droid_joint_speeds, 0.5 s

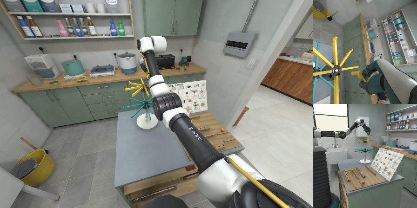R joints 80 5 52 8 -84 -45, 726 -299 441, 31 -35 -88, 82 57 6, 4, tips 16 36 125, 23 56 125, 7 54 125, -10 42 57, -22 42 51. Torso joints 455. Base. Camera 72 -48 692, 72 -34 -60, -43 -90 -1

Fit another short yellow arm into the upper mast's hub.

[0.00, 0.01, 0.00, 0.01, 0.00, 0.00, 1.00, 0.000, 0.000, 0.000, 0.000, 0.000, 0.000, 0.000, 0.000, 0.000, 0.000, 0.000, 0.000, 0.000, 0.000, 0.000, 0.000, -0.002, -0.022, 0.030]
